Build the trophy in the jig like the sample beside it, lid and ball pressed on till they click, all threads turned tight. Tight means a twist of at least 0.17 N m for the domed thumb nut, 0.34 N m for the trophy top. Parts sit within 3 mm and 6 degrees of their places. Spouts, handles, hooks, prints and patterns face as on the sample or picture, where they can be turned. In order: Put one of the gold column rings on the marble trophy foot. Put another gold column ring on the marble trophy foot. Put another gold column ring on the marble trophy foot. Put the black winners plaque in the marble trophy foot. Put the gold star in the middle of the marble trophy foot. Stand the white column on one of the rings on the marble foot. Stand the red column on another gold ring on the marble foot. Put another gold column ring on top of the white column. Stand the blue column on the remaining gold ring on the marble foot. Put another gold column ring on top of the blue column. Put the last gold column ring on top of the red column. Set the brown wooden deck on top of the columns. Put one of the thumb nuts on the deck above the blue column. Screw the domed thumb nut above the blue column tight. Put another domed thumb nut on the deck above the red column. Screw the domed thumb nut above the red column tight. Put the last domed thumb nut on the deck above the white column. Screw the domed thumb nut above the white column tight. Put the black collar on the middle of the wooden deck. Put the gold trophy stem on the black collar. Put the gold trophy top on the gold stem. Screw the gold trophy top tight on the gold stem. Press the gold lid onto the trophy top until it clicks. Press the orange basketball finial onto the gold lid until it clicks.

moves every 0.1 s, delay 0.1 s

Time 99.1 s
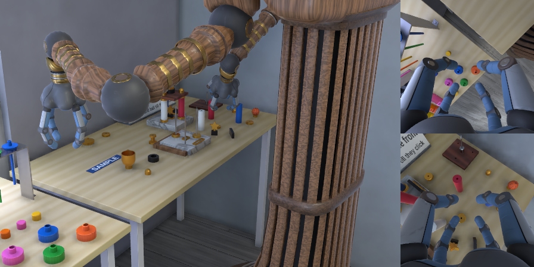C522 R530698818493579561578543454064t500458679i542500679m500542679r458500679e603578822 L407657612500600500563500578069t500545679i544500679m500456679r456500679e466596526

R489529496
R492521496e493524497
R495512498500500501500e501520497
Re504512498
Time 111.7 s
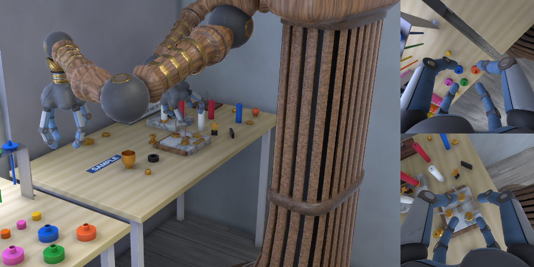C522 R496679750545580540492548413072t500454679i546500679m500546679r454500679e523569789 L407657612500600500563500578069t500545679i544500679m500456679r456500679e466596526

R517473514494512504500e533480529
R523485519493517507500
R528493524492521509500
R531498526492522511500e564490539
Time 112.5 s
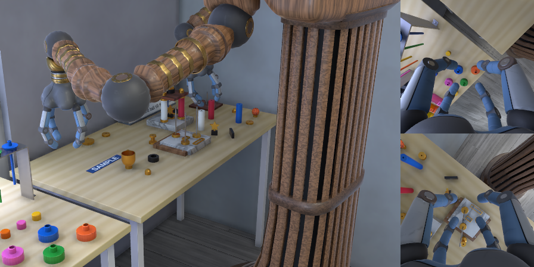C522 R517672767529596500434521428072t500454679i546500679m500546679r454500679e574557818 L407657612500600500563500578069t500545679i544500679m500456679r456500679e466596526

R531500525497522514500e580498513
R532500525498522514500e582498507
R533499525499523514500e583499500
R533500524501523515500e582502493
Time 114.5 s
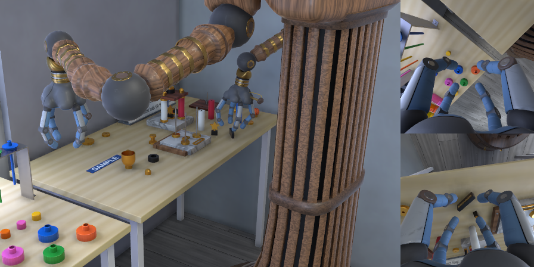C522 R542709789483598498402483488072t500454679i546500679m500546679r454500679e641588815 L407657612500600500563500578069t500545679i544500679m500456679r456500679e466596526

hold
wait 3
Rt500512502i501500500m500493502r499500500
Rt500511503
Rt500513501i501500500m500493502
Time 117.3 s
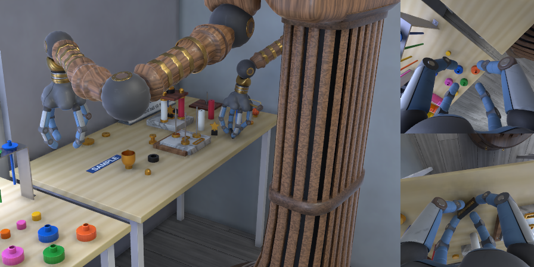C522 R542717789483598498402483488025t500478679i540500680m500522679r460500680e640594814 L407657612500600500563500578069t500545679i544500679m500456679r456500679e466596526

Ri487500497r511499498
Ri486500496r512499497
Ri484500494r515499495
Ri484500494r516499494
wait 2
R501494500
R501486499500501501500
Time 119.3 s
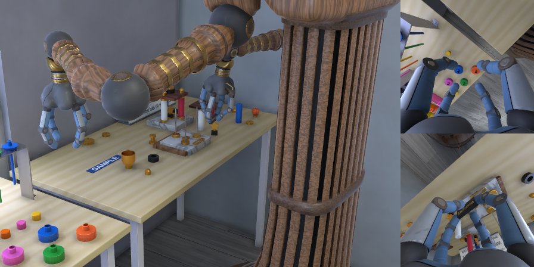C522 R516686754484598508410483541025t500478679i539500681m500522679r460499681e608614814 L407657612500600500563500578069t500545679i544500679m500456679r456500679e466595526

R470495493500510501500
R480504496500506501500
R491510499500503501500
R499512500
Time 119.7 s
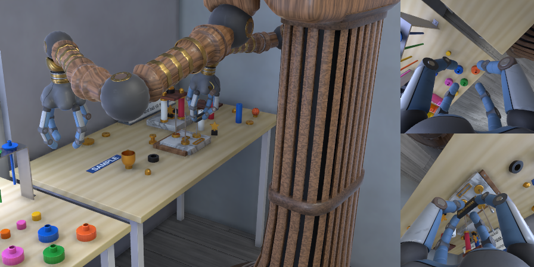C522 R506687752485598509416483551025t500478679i539500681m500522679r460499681e597619812 L407657612500600500563500578069t500545679i544500679m500456679r456500679e466596526

R502508500
hold
hold
hold
hold
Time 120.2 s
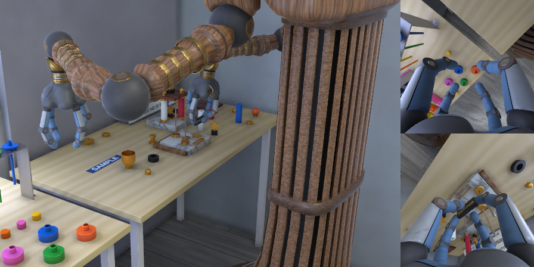C522 R506689752485598509416482551025t500478679i539500681m500522679r460499681e598620811 L407657612500600500563500578069t500545679i544500679m500456679r456500679e466596526

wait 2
R501504500
R501510501500499500500
R502518501500498500500
R502524501500498500500
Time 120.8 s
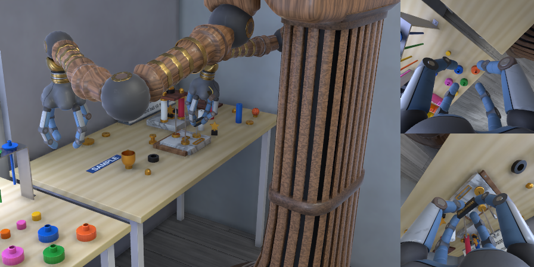C522 R505692752485598509415482550025t500478679i539500681m500522679r460499681e599622811 L407657612500600500563500578069t500545679i544500679m500456679r456500679e466596526

R501527501e500507496
R501526500
R501520499
R502513500500500500500
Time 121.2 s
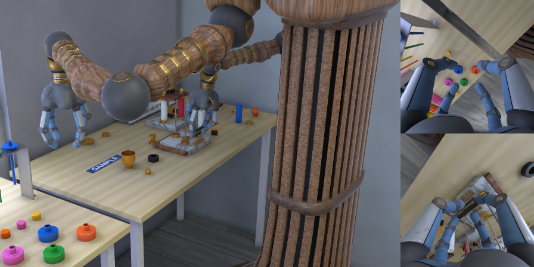C522 R506704752485598509415482549025t500478679i539500681m500522679r460499681e599625809 L407657612500600500563500578069t500545679i544500679m500456679r456500679e466596526

R502506500
hold
hold
hold
R501500500
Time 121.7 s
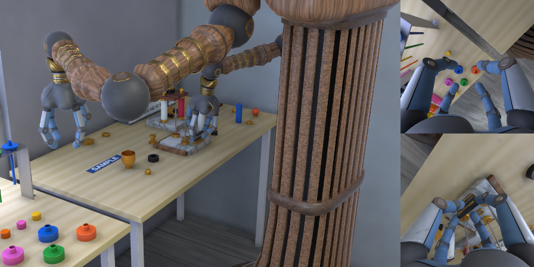C522 R506706752485598509414482549025t500478679i539500681m500522679r460499681e600626808 L407657612500600500563500578069t500545679i544500679m500456679r456500679e466596526

R501503500
R501505500
R501505500
R502505500
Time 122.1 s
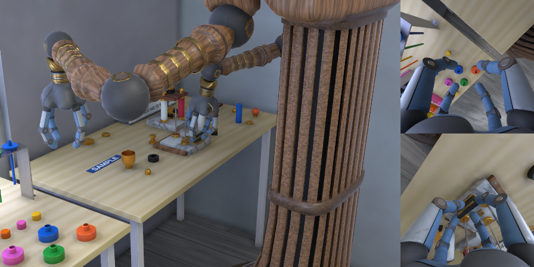C522 R506708752485598509414482549025t500478679i539500681m500522679r460499681e600627808 L407657612500600500563500578069t500545679i544500679m500456679r456500679e466596526

R502505500
R501505500
hold
R501501500
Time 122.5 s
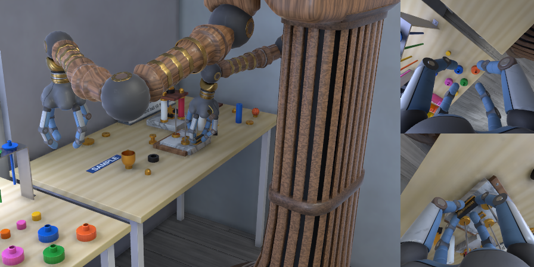C522 R506710752485598509414482549025t500478679i539500681m500522679r460499681e600628807 L407657612500600500563500578069t500545679i544500679m500456679r456500679e466596526

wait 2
Ri505500500r495500500
Ri510500500r490500500
hold
Ri507500500r493500500
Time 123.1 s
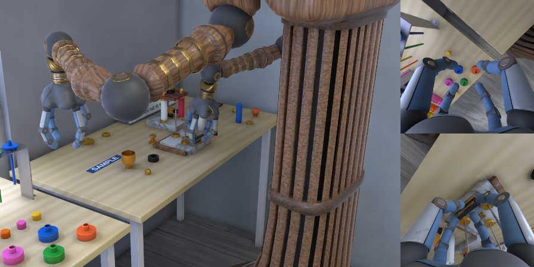C522 R506711752485598509414482549025t500478679i547500681m500522679r453499681e600628807 L407657612500600500563500578069t500545679i544500679m500456679r456500679e466596526

Ri501500499r499501499
Rr502501499
hold
Ri499500499r501500499
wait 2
R501492500
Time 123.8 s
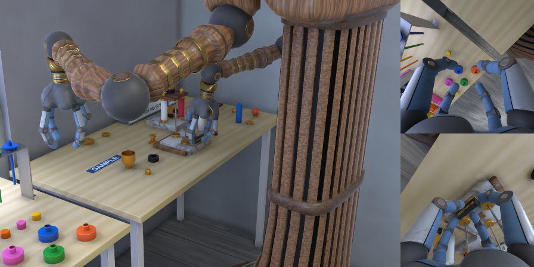C522 R506711752485598509414482549025t500478679i547500679m500522679r453500679e600628807 L407657612500600500563500578069t500545679i544500679m500456679r456500679e466596526

R501486500
R501483500
R502485500
R501491500e496494503
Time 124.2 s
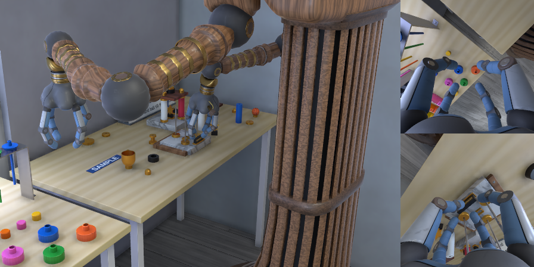C522 R506704752485598509414482549025t500478679i547500679m500522679r453500679e600626808 L407657612500600500563500578069t500545679i544500679m500456679r456500679e466596526

R501497500
hold
hold
R501493501t500489500i486500500m500510500r515500500
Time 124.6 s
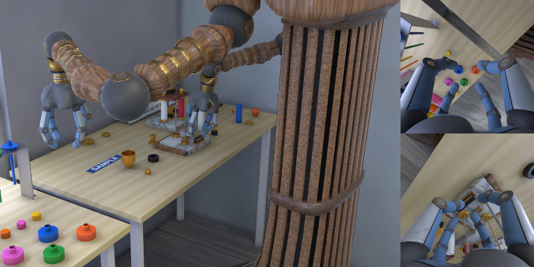C522 R506704752485598509414482549025t500478679i547500679m500522679r453500679e599625809 L407657612500600500563500578069t500545679i544500679m500456679r456500679e466596526

R501485501
R502474500t500492500m500509500r512500500
R502463500
R503455503500501500500e495480509
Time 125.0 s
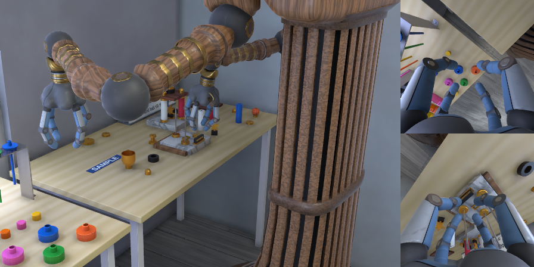C522 R506693753485598509414482549045t500467679i533500679m500532679r467500679e599621811 L407657612500600500563500578069t500545679i544500679m500456679r456500679e466596526

R505454509500503499500
R510462519499505498500
R514473530498508498500
R519485539498511498500e533488504
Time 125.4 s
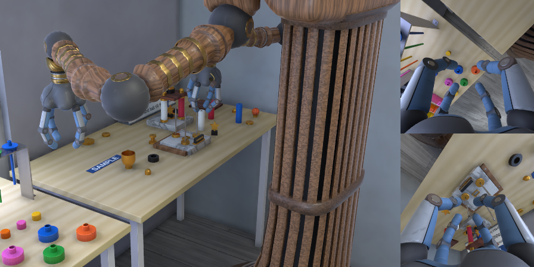C522 R509676760487599508418485555046t500467679i533500679m500533679r467500679e604613815 L407657612500600500563500578069t500545679i544500679m500456679r456500679e466596526

R522495545498513497500e538489503
R522500547497514497500
R521503546497514498500
R519511540498512498500
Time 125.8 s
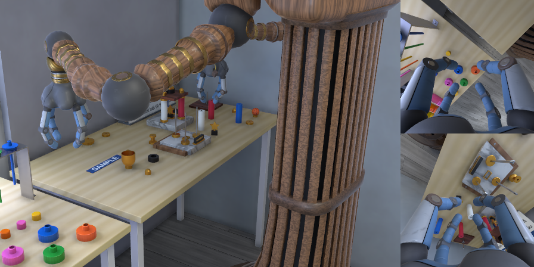C522 R518676780492600506431490571046t500467679i533500679m500533679r467500679e621610814 L407657612500600500563500578069t500545679i544500679m500456679r456500679e466596526

R516521532498509498500
R511530521499506499500e514509493
R506534511500503500500e507511494
R503534504
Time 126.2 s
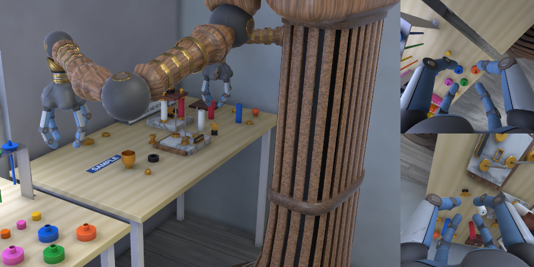C522 R523688790495600504438493578046t500467679i533500679m500533679r467500679e628614811 L407657612500600500563500578069t500545679i544500679m500456679r456500679e466596526

R501532501
R501524500
R501516500
R501508499
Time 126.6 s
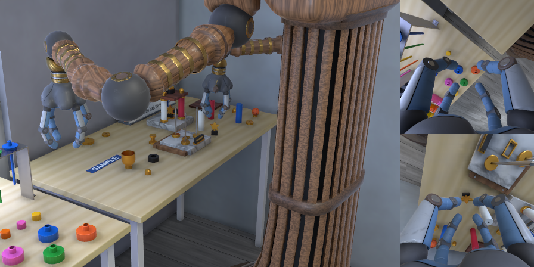C522 R523699791495600505438493578046t500467679i533500679m500533679r467500679e629620808 L407657612500600500563500578069t500545679i544500679m500456679r456500679e466596526

hold
hold
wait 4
R501503500t500505500i494500500m500495500r506500500
R501506500i490500500m500490500
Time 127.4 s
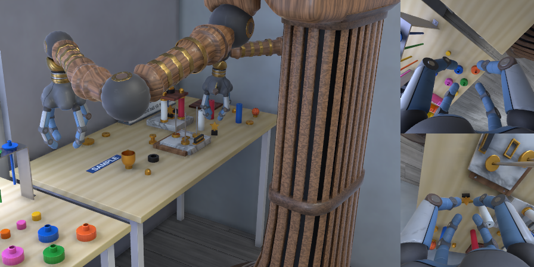C522 R523700791494600505438493578046t500467679i533500679m500533679r467500679e629620808 L407657612500600500563500578069t500545679i544500679m500456679r456500679e466596526

R501508500t500505500i495500500m500495500r506500500
R501508500t500505500i494500500m500495500r506500500
R501508500t500501499i498500499m500499499r502500499
R502509500t500507497i488500495m500489495r511500495e497500500
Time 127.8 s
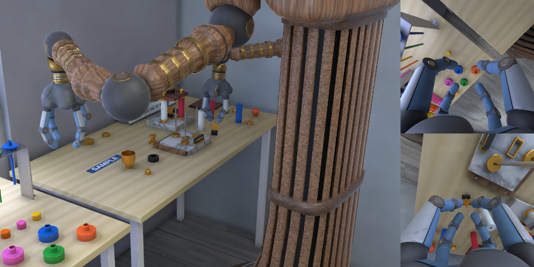C522 R523703791495600505438493578033t500474679i525500679m500526679r474500679e629622808 L407657612500600500563500578069t500545679i544500679m500456679r456500679e466596526

R502509500t500502500i499500500m500498500r502500500e497500500
R501508500t500504498i494500497m500494497r507500497e498504498
R501508500500501500500t500510495i485500492m500485493r516500492e498505498
R501509500t500499502i503500502m500502502r497500502
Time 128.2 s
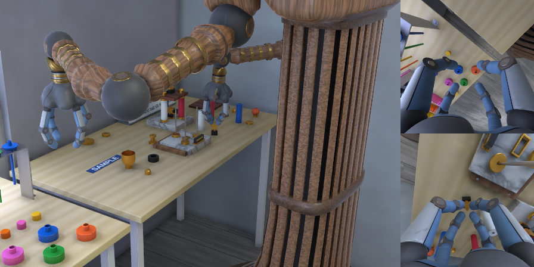C522 R523707791495600505438493578020t500479677i518500676m500519676r482500676e628623807 L407657612500600500563500578069t500545679i544500679m500456679r456500679e466596526

R501508499t500499501i501500501m500501501r500500501
R501509499t500494503i511500505m500510505r488501506
Rt500497501i512499506r486500507
R501509500i514499507r484500508
